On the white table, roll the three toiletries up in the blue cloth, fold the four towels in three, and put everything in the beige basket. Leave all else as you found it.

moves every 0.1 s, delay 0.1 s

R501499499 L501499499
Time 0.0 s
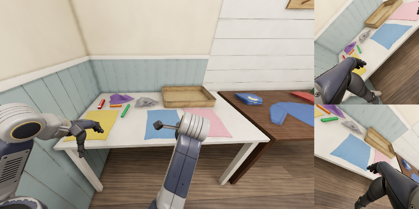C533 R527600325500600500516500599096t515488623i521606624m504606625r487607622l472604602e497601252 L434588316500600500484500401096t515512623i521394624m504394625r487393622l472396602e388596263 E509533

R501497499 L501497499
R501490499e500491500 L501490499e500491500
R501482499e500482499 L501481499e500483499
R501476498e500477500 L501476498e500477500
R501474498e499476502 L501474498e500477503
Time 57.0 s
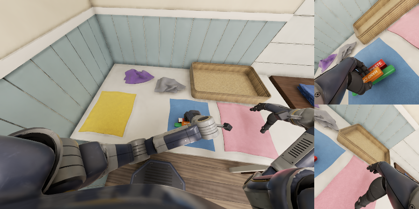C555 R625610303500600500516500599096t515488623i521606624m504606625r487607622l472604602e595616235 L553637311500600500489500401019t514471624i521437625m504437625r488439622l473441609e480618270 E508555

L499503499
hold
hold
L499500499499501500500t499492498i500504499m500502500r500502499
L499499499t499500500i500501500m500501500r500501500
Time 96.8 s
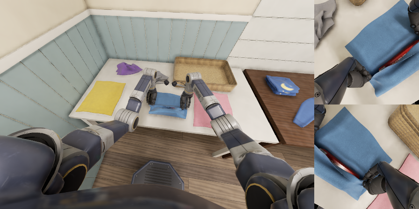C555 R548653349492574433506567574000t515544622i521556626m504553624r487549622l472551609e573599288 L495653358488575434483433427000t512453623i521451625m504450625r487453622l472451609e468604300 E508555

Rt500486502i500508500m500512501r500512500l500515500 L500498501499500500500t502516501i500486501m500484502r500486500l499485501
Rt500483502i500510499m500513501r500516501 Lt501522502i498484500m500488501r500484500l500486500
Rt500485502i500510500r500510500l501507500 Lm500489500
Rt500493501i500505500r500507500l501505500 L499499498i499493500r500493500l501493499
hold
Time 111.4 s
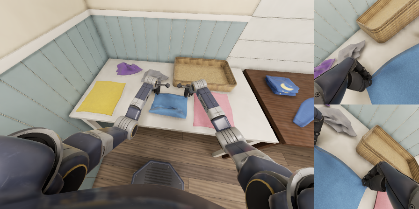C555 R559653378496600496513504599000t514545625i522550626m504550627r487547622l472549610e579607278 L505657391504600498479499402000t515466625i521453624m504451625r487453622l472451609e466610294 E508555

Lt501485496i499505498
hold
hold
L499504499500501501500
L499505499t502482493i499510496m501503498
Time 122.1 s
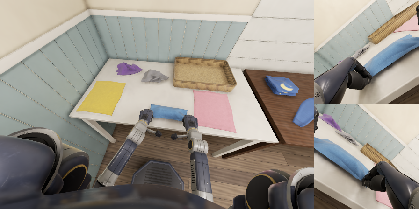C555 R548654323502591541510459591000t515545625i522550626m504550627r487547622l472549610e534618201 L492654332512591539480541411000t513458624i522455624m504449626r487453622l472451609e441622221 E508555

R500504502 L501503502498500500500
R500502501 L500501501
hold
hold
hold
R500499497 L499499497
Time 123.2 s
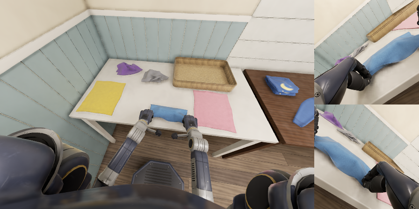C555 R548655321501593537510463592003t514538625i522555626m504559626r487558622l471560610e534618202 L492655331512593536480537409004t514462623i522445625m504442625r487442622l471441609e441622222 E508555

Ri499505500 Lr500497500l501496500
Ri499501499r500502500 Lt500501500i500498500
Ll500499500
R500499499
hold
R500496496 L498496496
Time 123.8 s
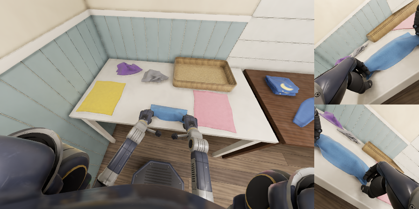C555 R548655321501593537510463592015t515532624i521562625m504562626r488563622l472565609e534618202 L492655331512593536480537409016t515468624i521437625m504437625r487437622l472435609e441622222 E508555

R501491491498500500500 L496490492499501501500
R502484490496500501500 L495484492496501501500
R503478493494500501500 L495478495494500501500
R503475498493500501500 L496475498493500502500
R503476500492500501500 L498476500492500502500
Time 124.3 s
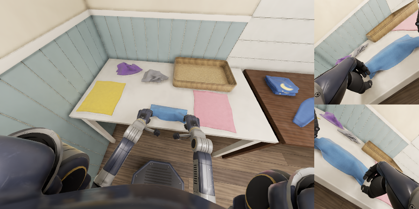C555 R548648318500595532511468594015t515532624i521562625m504562626r488563622l472565609e533618202 L490648329511595531479532408016t515468624i521437625m504437625r487437622l472435609e440622222 E508555

R503480500493500501500 L499480501493500502500
R502484500495500500500 L499485501495500501500
R500490499497500500500 L499490500497500501500
hold
R500499499
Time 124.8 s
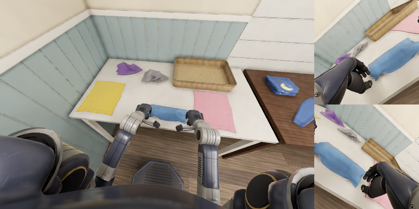C555 R549639318499598521511479597015t515532624i521562625m504562626r488563622l472565609e539622210 L489639329508598520478521405016t515468624i521437625m504437625r487437622l472435609e444625231 E508555

hold
Ri500501500m500501500 Lt500501500m500499500r500499500l500499500
R505500499t500493500i500507500m500507500r500507500l500507500 L504499500499500500500t500510500i500491500m500491500r500491500l500491500
R511500498 L509497503498500499500t500518500i500483500m500487500r501487500l499483500
R517499497 L514495506498500499500t500524500i500477500m501481500r501481500l498477499
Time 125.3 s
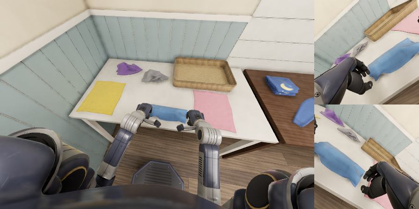C555 R552639317499598521511479597026t515527624i521567625m504567626r488568622l472570609e539623210 L491638329508598519478520404034t515477624i521429626m504430625r487429622l472426610e445626234 E508555

R523499496 L518495507497500500500t500526500i500474500m500478501r500476500l499477497
R524500496 L520496508497499500500t500522500i500479500m500476500r500482500l501482495
R523500497 L521497508497499500500r500485499
R522500496 L520497508497500500500r500491499
R521500496 L519497508497500499500r500494500
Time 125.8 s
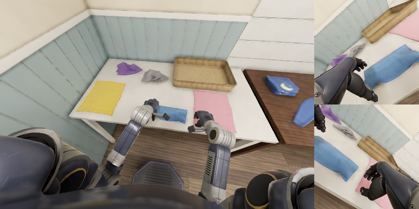C555 R563639316499598521511479597029t515525624i521569625m504569626r488570622l472572609e538623212 L500637333508599513479515403092t515507625i522400626m504401626r488403622l472400605e449628245 E508555

R520499496 L520498508497500499500
R518499496 L520499508497500500500
R517500497 L519499508497499500500
R517500497 L518500508496499500500
R515500497 L518502508496500500500
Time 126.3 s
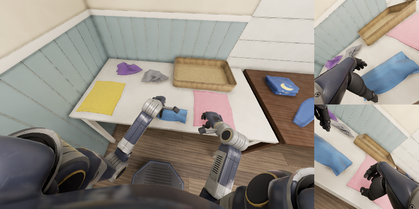C555 R573639314499598521511479597029t515525624i521569625m504569626r488570622l472572609e539624215 L511636338508599507480509402093t515507625i521400626m504400626r488399622l472400605e455627258 E508555

R513499497 L519504508496500500500
R512499497 L518506508497500500500
R510500497 L516506507497500500500
R508500498 L512506505497500500500
R505499498 L508505504498500500500
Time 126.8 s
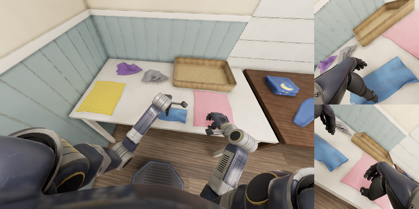C555 R581639313499598521511479597029t515525624i521569625m504569626r488570622l472572609e541625218 L522640342507600499480500402092t515507625i521400626m504400626r488399622l472400605e462624269 E508555

L505502503
R500499499
hold
L499500499
L499500499
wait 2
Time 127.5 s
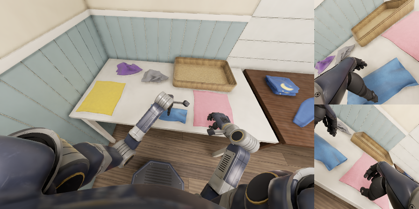C555 R581639313499598521511479597029t515525624i521569625m504569626r488570622l472572609e541625219 L523641343508600498480500402092t515507625i521400626m504400626r488399622l472400605e463624270 E508555

R499500499
L499500499
hold
L499499499
hold
L499500499
L499503499
L499506499
L500508499
L500510500
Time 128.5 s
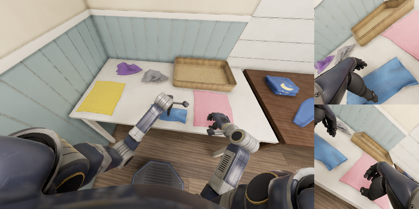C555 R581639313499598521511479597029t515525624i521569625m504569626r488570622l472572609e541625219 L523643343508600498480500402092t515507625i521400626m504400626r488399622l472400605e462624268 E508555

L499511499
L499511499500500501500
L499511499
L500511499
L499511500
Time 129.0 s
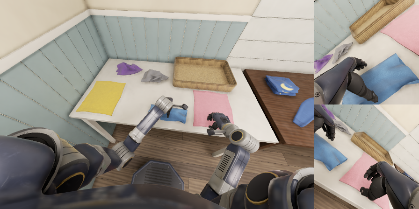C555 R581639313499598521511479597029t515525624i521569625m504569626r488570622l472572609e541625219 L523648343506600498480499402092t515507625i521400626m504400626r488399622l472400605e461625267 E508555

L499511499
L499509499
L500508499
L500506500
L499504499
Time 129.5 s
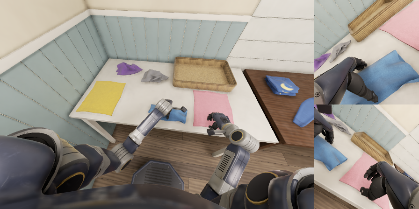C555 R581639313499598521511479597029t515525624i521569625m504569626r488570622l472572609e541625219 L523655343506600498480499402092t515507625i521400626m504400626r488399622l472400605e460625265 E508555

hold
hold
hold
L500500500l500501500
L500500500501501500500t500496500i500504500m500504500r500504500l500504502
L501500500l500502501
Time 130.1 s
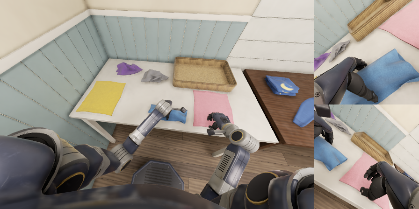C555 R581639313499598521511479597029t515525624i521569625m504569626r488570622l472572609e541625219 L523656343506600498480499402092t515507625i521400626m504400626r488399622l472401605e460625265 E508555

L500500499t500496500i500503500m500504500r500504500l500500501
Lt500497500i500503500m500504500r500504500l500504502
Lt500496500i500504500m500504500r500504500l500503501
Lm500505500r500504500l500501501
Lt500497500i500503500m500505500r500504500l500505502
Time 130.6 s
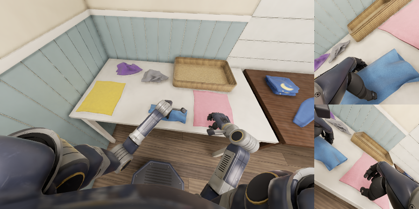C555 R581639313499598521511479597029t515525624i521569625m504569626r488570622l472572609e541625219 L523656343506600499479500402079t515501625i521406626m504406626r488405622l472405607e460625265 E508555

Lt500497500i500504500m500505500r500505500l500505501
Lt500497500m500505500r500505500l500504501
Lt500497500i500503500m500505500r500505500l500506500
Lt500497500i500503500m500505500r500505500l500506500
Lt500497500i500504500m500505500r500505500l500506500
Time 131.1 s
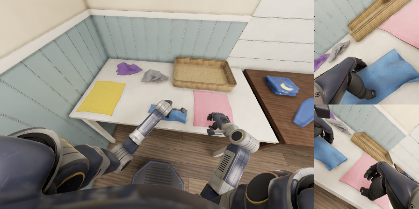C555 R581639313499598521511479597029t515525624i521569625m504569626r488570622l472572609e541625219 L523656343506600499479500402069t515496625i521411626m504414626r488413622l472412609e460625265 E508555

Lt500497500m500505500r500505500l500506500
Lt500497500i500504500m500505500r500505500l500506500
Lt500497500i500504500m500506500r500505500l500506500
Lt500496500i500504500m500506500r500505500l500506500
Li500505500m500506500r500505500l500506500
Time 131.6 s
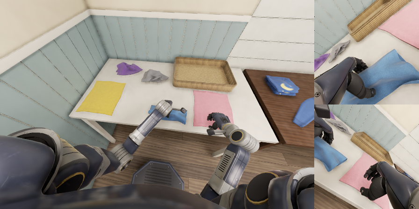C555 R581639313499598521511479597029t515525624i521569625m504569626r488570622l472572609e541625219 L523656343506600499479500402057t515491625i521418626m504422626r488421622l472424609e460625265 E508555

Lt500496500i500505500m500506500r500505500l500506500
Li500505500m500507499r500505500l500506500
Li500506500m500507499r500505500l500505500
L500499499t499500500i500506500m500507499r500505500l500505500
L500497499i500506500m500507499r500505500l500505500
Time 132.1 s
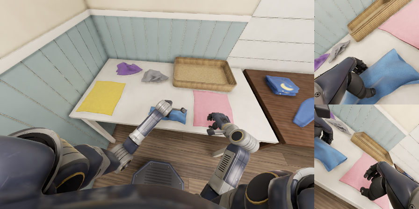C555 R581639313499598521511479597029t515525624i521569625m504569626r488570622l472572609e541625219 L523656343506600499479500402052t516492625i521424626m504426626r488428622l472431609e460625265 E508555

L499496499500499499500t499499500i500507500m501507499r500506500l500505500
L499495499t500499500i500507499m501507499r500506500l501505500
L499496499t500499500i500508499m500507499r500506500l501505500
Li500508499m500507499r500506499l500505500
Lt499497500m500507499r500507499l500505500
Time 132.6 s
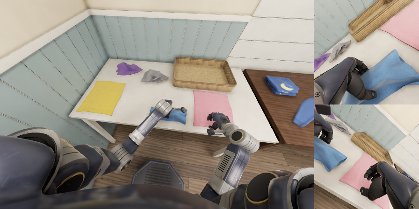C555 R581639313499598521511479597029t515525624i521569625m504569626r488570622l472572609e541625219 L523654343507600499480500402052t516499624i521431626m504433626r488436622l473438609e460625265 E508555

Lt499497500i500507499m500507499r500506499l500505500
Li500507499m500507499r500506499l500506500
Lt498497500i500503499m500508499r500507499l500506500
Lt498494501i499504499m500503499r500504499l501499499
Lt497488501i499507498m501504497l501497499
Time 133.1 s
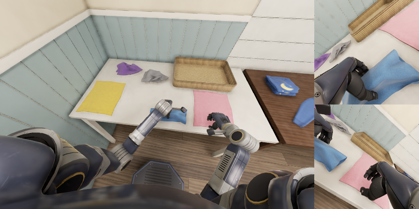C555 R581639313499598521511479597029t515525624i521569625m504569626r488570622l472572609e541625219 L523654343507600499480500402052t518502624i521434626m503437627r487441622l471445610e460625265 E508555

Lt498481501i499510498m501506497
Lt498479500i500510497m501506497
hold
Lr501504498
hold
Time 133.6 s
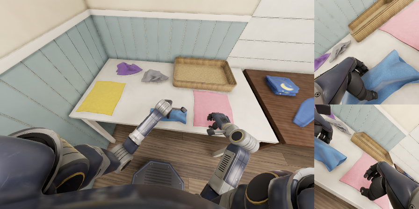C555 R581639313499598521511479597029t515525624i521569625m504569626r488570622l472572609e541625219 L523654343507600499480500402051t517501624i521435626m504437626r487440623l472442609e460625265 E508555

hold
Lr500504499
hold
hold
hold
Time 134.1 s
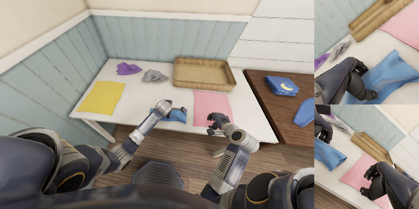C555 R581639313499598521511479597029t515525624i521569625m504569626r488570622l472572609e541625219 L523654343507600499480500402051t518501624i521435626m504437626r487439623l472442609e460625265 E508555

Lr501505498
L500499499
hold
hold
Lr501504498
hold
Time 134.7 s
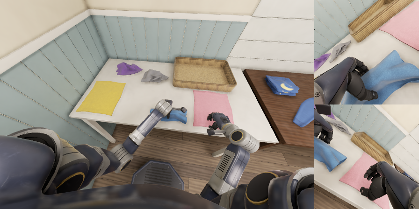C555 R581639313499598521511479597029t515525624i521569625m504569626r488570622l472572609e541625219 L523654343507600499480501402051t518501624i521435626m504436626r487439623l472442609e460625265 E508555

hold
Lr500503499
hold
hold
hold
L499498498i499508498m500505498r500501499l500498501
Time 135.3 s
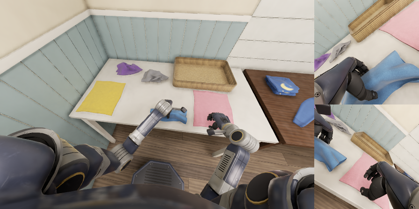C555 R581639313499598521511479597029t515525624i521569625m504569626r488570622l472572609e541625219 L523654343507600499480500402051t517501624i521435626m504436626r487439622l472442609e460625265 E508555

L499497496t498482500i500499499m500497499r500493500l499489501
L499498496t498483500i500490500m500489499r500488499l500485501
L499498496i500490499m500488498r501491499l500486500
Lt499487500i500492500m500491499r501489499l501490499
Lt499489499i500496499m500495499r500491499l500492499
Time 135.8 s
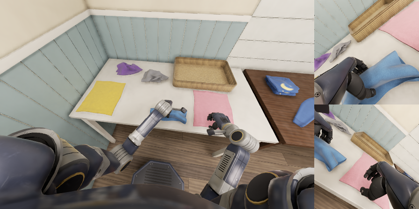C555 R581639313499598521511479597029t515525624i521569625m504569626r488570622l472572609e541625219 L523654342507600499480500402052t516491624i521424626m504425626r487427622l472427610e459626264 E508555

Lt499490500m500498500
Lt500493499m500501500r500499500
Lt500495500i500502500m500502500r500502501
Lm500503500r500503501
Lt500498500i500503500
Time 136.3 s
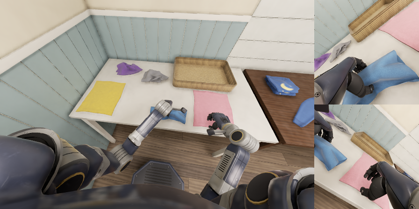C555 R581639313499598521511479597029t515525624i521569625m504569626r488570622l472572609e541625219 L523653342507600499480500402047t515481624i521419625m504420625r488419621l472420609e459626264 E508555

Lt500498500i500504500m500504500
Lt500498500
Lt500499500
Li500504500
Lt500498499m500504499
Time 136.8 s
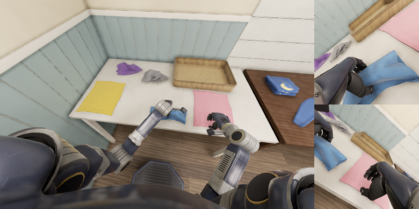C555 R581639313499598521511479597029t515525624i521569625m504569626r488570622l472572609e541625219 L523653342507600499480500402048t515483625i521421625m504421626r488421622l472419609e459626264 E508555

hold
Lt501497499i499503500
hold
Lt501495500
Lt500495500i500503500
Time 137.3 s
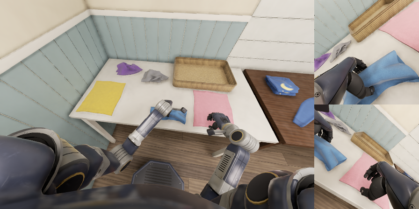C555 R581639313499598521511479597029t515525624i521569625m504569626r488570622l472572609e541625219 L523653342507600499480500402049t515486624i520422625m504422625r488421622l472419609e459626264 E508555

hold
Lt500494500
hold
Lt500493500
Lt500492500m501503500
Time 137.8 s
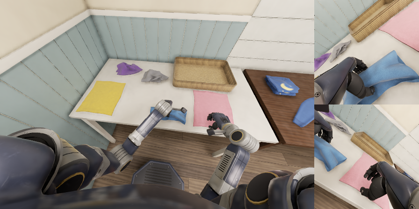C555 R581639313499598521511479597029t515525624i521569625m504569626r488570622l472572609e541625219 L523653342507600499480500402050t515487625i521422626m504422625r488421622l472419609e459626264 E508555

hold
Lt500491499
Li501503500
Lm500504499
Lt500493499r500503500l500502500
